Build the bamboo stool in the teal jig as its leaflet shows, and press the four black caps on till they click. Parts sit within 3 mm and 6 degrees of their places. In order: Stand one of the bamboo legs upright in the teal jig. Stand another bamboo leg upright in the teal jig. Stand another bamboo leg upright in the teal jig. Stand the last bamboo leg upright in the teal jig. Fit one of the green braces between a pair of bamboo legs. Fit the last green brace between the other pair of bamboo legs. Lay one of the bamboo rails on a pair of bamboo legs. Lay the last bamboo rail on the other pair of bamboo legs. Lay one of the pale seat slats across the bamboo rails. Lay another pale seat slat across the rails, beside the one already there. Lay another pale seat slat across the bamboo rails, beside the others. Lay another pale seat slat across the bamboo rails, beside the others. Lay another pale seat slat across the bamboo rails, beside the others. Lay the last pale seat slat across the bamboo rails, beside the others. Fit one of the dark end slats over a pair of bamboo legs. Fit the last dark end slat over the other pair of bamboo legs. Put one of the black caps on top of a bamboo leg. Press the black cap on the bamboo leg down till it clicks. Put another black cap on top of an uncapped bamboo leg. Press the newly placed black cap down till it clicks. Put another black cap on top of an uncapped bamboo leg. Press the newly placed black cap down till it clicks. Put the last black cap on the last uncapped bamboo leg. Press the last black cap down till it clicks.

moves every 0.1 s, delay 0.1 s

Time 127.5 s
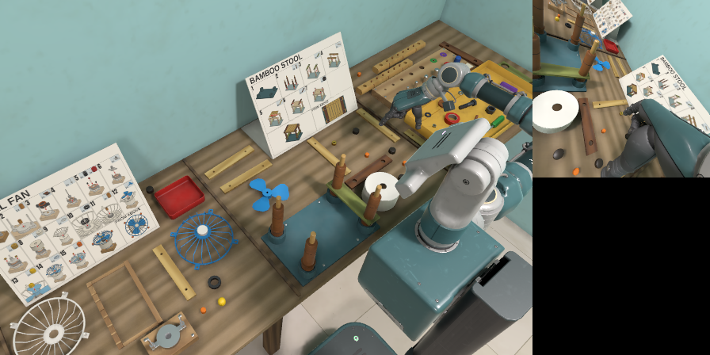C553 R610747491500600500401500513069t515490623i515604624m506544574r490540566l479539559e681695425

B498461500
B498459500
B498457500
B498455501
B498454501
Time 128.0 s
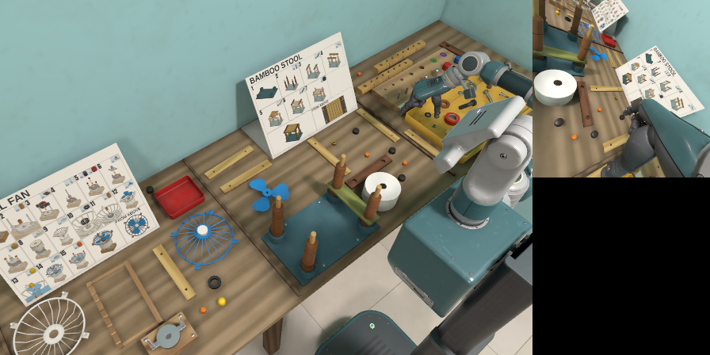C553 R628747503500600500401500513069t515490623i515604624m506544574r490540566l479539559e699695437

B497453500
B497452500
B497450500
B497449500
B497449500
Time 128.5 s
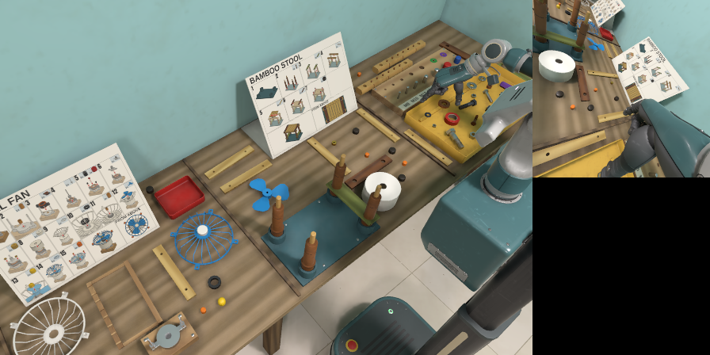C553 R649747518500600500401500513069t515490623i515604624m506544574r490540566l479539559e720695452

B498450500
B498450500
B498449500
B497449500
R500499499 B497450500
